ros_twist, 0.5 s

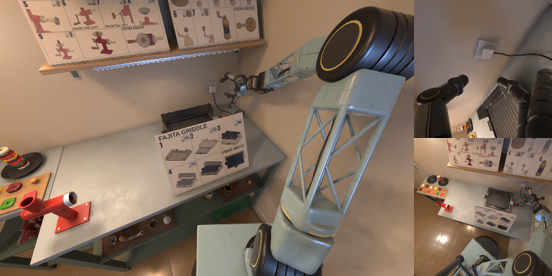R 887 67 250, 66 61 -43, -23 -39 -89, 63, tips 0 -44 176, 30 118 163, 0 42 178, -30 125 157. Base. Camera 20 201 703, 69 -2 -72, -3 -100 0

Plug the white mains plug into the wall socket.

twist: {linear: {x: -0.097, y: -0.043, z: 0.001}, angular: {x: -0.16, y: 0.08, z: 0.04}}
gripper: {position: 0.062}
thumb: {thumb_x: 0.000, thumb_y: 0.000, thumb_z: 0.000}
index: {index_x: 0.000, index_y: 0.005, index_z: -0.005}
middle: {middle_x: 0.000, middle_y: 0.000, middle_z: 0.000}
ring: {ring_x: 0.000, ring_y: 0.000, ring_z: 0.000}
cmd_vel: {linear: {x: 0.000, y: 0.000}, angular: {z: 0.000}}
